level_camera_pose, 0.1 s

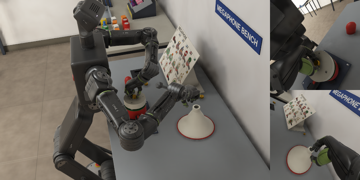R 177 961 1178, 12 98 18, 57 -21 79, 19, tips 15 30 124, 24 64 125, 6 64 125, -10 40 66, -21 39 59. L -91 1035 1358, -2 100 2, 96 2 -27, 16, tips 15 -30 124, 23 -61 125, 7 -61 125, -10 -43 56, -22 -42 51. Base. Camera 1163, -5 59 80, 100 8 0
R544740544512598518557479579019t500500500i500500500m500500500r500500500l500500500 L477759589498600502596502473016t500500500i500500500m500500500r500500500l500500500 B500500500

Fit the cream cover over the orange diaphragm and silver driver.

R544740544512598517557479579020l501500499 L477760589498600502596502473000t502480494i498511496m499509496r500501500
